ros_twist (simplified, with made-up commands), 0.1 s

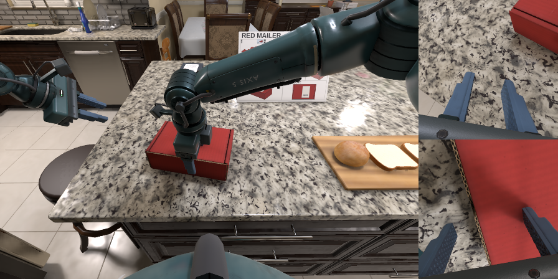R 442 37 996, 18 -4 -98, 96 -20 18, 81. L 538 306 1071, 54 -45 -71, -84 -29 -46, 34. Base. Head 0 42. Camera 113 0 1349, 74 0 -67, 0 -100 0

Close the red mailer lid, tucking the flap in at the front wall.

right_twist: {linear: {x: 0.003, y: 0.002, z: -0.014}, angular: {x: 0.00, y: 0.00, z: 0.00}}
right_gripper: {position: 0.080}
left_twist: {linear: {x: 0.000, y: 0.000, z: 0.000}, angular: {x: 0.00, y: 0.00, z: 0.00}}
left_gripper: {position: 0.034}
cmd_vel: {linear: {x: 0.000, y: 0.000}, angular: {z: 0.00}}
head: {pan: 0.00, tilt: 0.00}
